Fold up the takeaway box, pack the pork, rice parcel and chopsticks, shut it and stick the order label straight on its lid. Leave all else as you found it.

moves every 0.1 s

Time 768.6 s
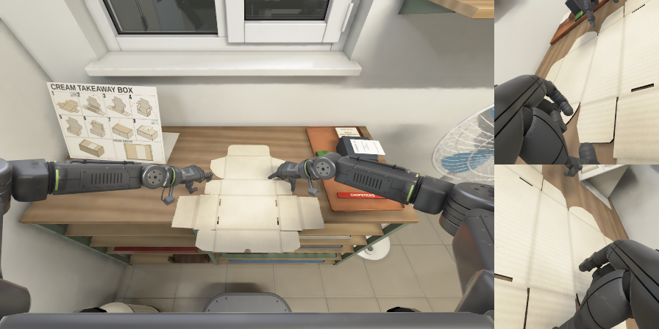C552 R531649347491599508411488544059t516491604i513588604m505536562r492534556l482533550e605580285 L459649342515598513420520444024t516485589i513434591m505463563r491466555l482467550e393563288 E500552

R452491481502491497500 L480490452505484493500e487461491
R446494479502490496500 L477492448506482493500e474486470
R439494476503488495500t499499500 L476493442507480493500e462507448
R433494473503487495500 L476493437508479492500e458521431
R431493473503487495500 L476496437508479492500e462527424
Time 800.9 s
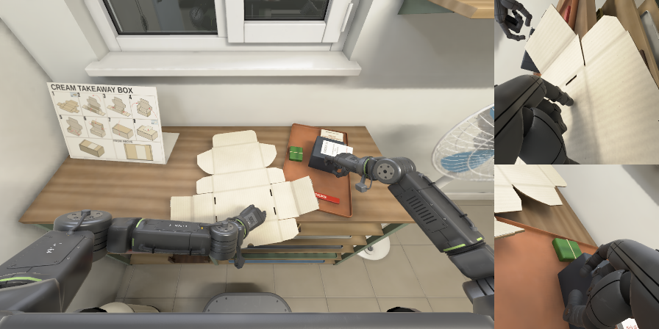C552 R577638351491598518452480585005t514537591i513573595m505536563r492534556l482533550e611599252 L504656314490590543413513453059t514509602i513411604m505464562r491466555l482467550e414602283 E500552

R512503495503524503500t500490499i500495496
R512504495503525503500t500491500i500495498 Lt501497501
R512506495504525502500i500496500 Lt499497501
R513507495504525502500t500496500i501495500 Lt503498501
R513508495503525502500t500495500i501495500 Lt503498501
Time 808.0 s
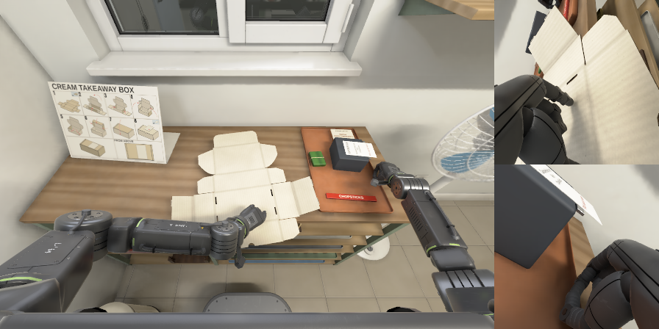C551 R630657362504595532532469589000t517533589i517540590m506538553r491536547l481535543e605606257 L505656314491590543413513453058t514508602i513411604m505464562r491466555l482467550e416602284 E500552

R535503503 Lt498498500
R531503502t502523483i505483483m500501499r500500499l500501499 Lt502499500
R524503500t501518488i504487488m500501498r500501498l500501498 Lt501499500
Rt500514491i503491492 Lt501499501
R510503498t499508495i501496496m500501498r500501498 Lt499498500
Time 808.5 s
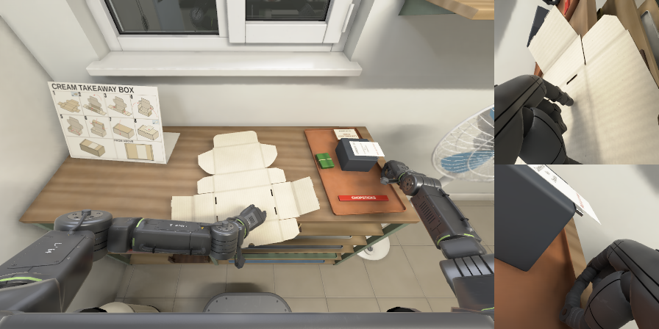C551 R638657363504595532532469589000t517533589i517540590m506539551r491537546l481536541e608601261 L505656314491590543413513453058t514508602i513411604m505464562r491466555l482467550e416602283 E500552

Rt498503498i500501499m500501498r500501498l500501499 Lt502499500
Rt498500500i500504501m500499500r500501500l500500501 Lt502499500
Rt498499500m500498503r500499502l501499502 Lt501499501
Rm500498505r500499504l501498504 L502500500500500500500
Rm500499505r500498504 Lt499498500
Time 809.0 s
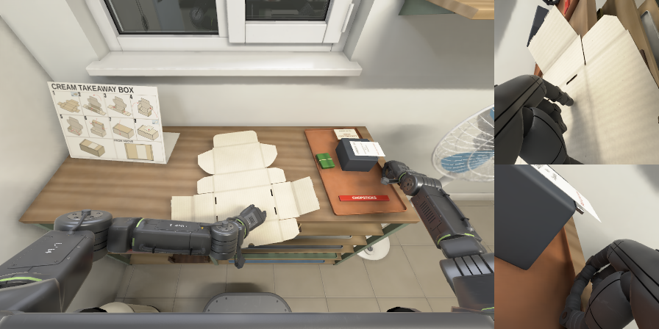C551 R638657363504595532532469589000t516531589i517540588m506537553r491536547l481535543e608601261 L505656314490590543413513453058t514508603i513411604m505464562r491466555l482467550e416602283 E500552

Rr500499503l501499503 Lt502499500
Rm500500502 Lt501498500
Rt499502500r500500501 Lt501498501
Rm500500501 Lt499498501
Rt500505499i500501502m500500501 Lt503498501
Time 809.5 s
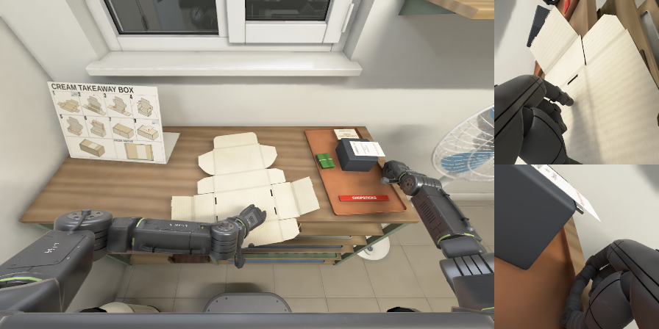C551 R638657363504595532532469589000t515531589i517540588m506537556r491535550l482534546e608601261 L505655314490590543413513452058t514508602i513411604m505464562r491466555l482467550e416602283 E500552

Rt501515493i501493496 Lt502498500
Rt503523485i503485489m500500499
Rt504525482i504483485m500500498r500500498l500500499 Lt499498500
Rt504523484l500500498 Lt503499501
Rt504523483m500500498 L502501500t502499501
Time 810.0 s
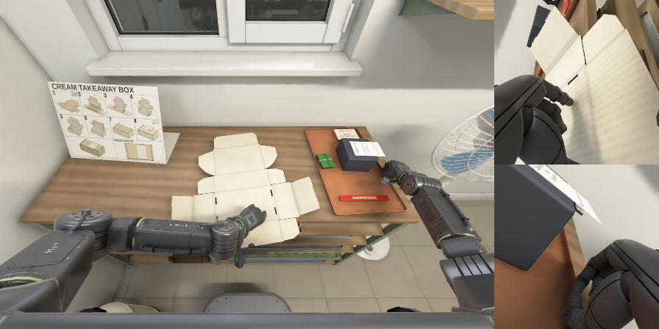C551 R638657363504595532532469589000t515533589i517540589m506537555r492535549l482534545e608601261 L505655314490590543413513453058t514508602i513411604m505464562r491466555l482467550e416602283 E500552

Ri505482483m500500498r500501498l500501499
Rm500501498l500501499 Lt500499500
Rt504524483 Lt502499500
Ri505481483
Lt500499500
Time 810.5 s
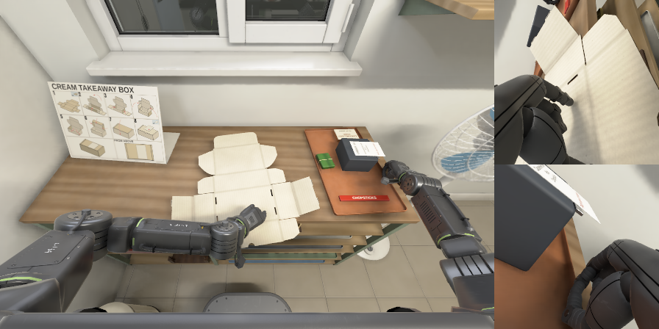C551 R638657363504595532532468589000t515533589i517540590m506538553r492536547l482535543e608601261 L505655314490590543413513453058t514508602i513411604m505464562r491466555l482467550e416602283 E500552

Lt498499500
Lt502499500
hold
hold
Lt502499501
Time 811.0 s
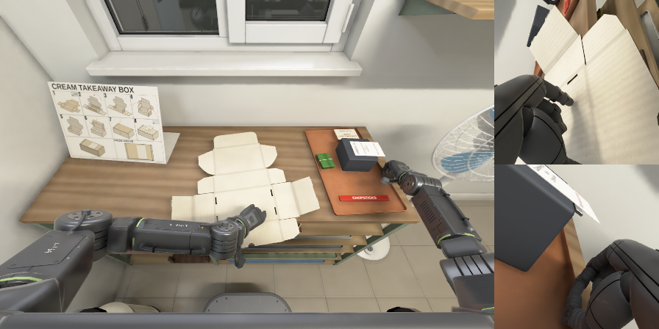C551 R638656363504595532532468589000t515533589i517540590m506538553r492536547l482535543e608601261 L505656314490590543413513453058t514508602i513411604m505464562r491466555l482467550e416602283 E500552

Lt501499501
Lt499498500
Lt502499500
Lt501499500
hold
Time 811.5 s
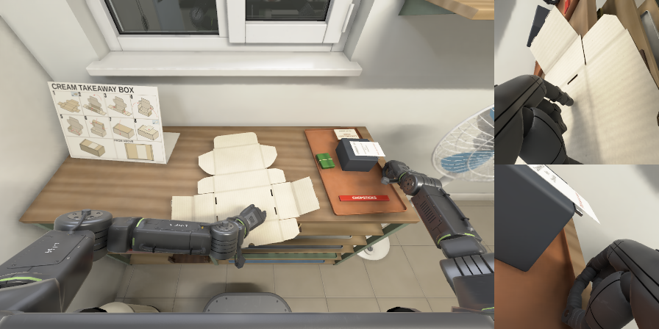C551 R638656363504595532532468589000t515533589i517540590m506538553r492536547l482535543e608601261 L505655314490590543413513453058t514508602i513411604m505464562r491466555l482467550e416602283 E500552

Lt499498500
R503502496t503522485i504485485 Lt502499500
R496499493t501507496i501500496m500499504r500500502l501499503
R490492487t498488502i497519502m500499507r500497504l501497504 Lt502499501
R485483481t497479502i497524502m500500506r500499504l500499504 Lt501498501
